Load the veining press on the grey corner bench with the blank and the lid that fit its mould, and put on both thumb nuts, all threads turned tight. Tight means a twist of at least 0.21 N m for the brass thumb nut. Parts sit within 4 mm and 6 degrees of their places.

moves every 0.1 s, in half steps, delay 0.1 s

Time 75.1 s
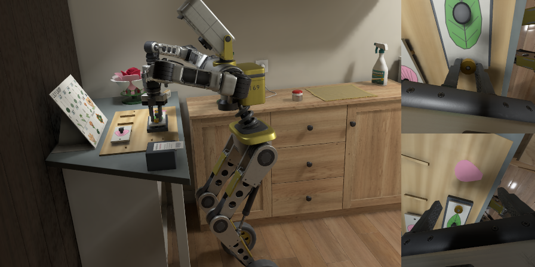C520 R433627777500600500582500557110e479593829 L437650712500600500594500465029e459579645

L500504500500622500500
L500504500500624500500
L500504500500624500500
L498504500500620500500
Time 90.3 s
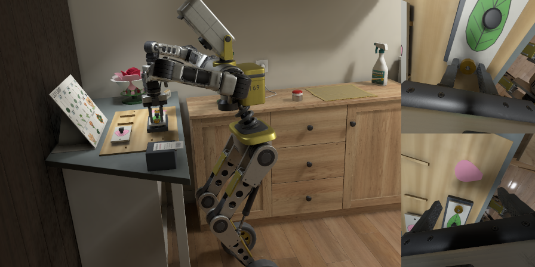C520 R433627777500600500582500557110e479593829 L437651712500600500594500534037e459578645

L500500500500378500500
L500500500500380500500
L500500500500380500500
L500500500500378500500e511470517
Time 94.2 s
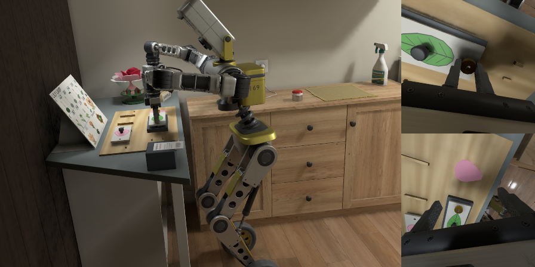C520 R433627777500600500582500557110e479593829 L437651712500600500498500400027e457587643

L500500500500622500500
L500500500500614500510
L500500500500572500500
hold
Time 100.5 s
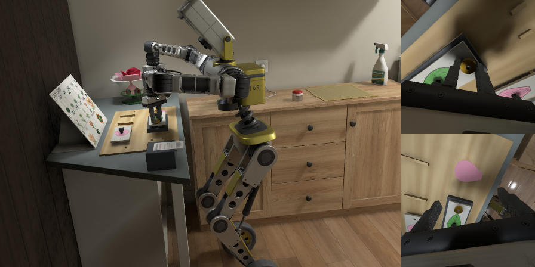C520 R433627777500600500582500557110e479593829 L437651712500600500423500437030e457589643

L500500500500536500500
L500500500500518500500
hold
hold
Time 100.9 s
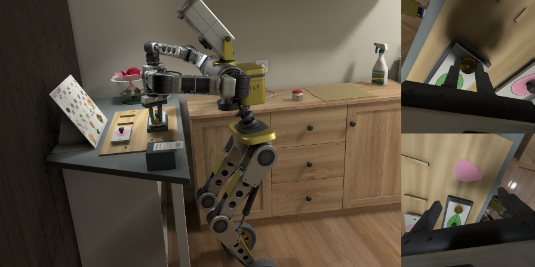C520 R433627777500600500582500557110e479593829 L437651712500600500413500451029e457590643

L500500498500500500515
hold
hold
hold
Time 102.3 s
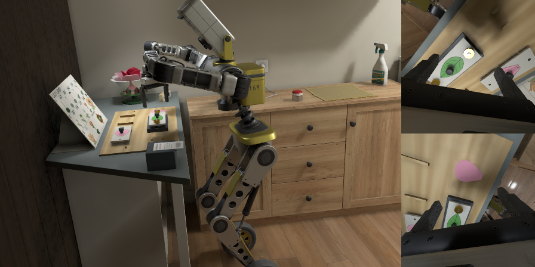C520 R433627777500600500582500557110e479593829 L442626710500600500426500433110e460576640

L591484471500458500500
L589496471500462500500
L571500477500470498500
L551500485500480498500
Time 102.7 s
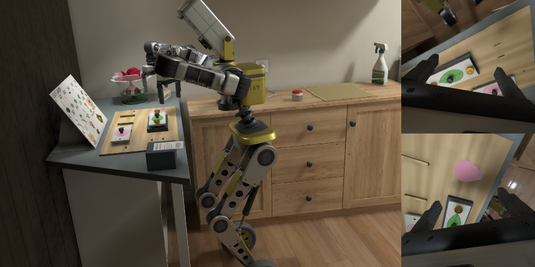C520 R433627777500600500582500557110e479593829 L460624704499600500446500416110e464571632

L527502492500490498500
hold
hold
hold
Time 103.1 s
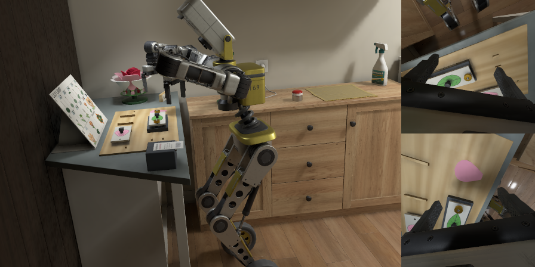C520 R433627777500600500582500557110e479593829 L463624703500600501450500413110e464570631

hold
hold
hold
hold
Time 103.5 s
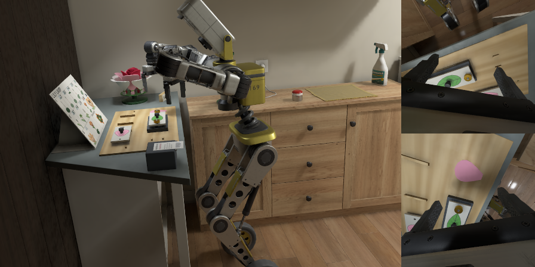C520 R433627777500600500582500557110e479593829 L463624703500600500450500413110e464570631

hold
hold
hold
hold
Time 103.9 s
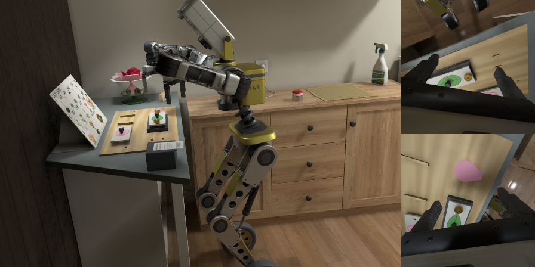C520 R433627777500600500582500557110e479593829 L463624703500600500450500413110e464570631

done
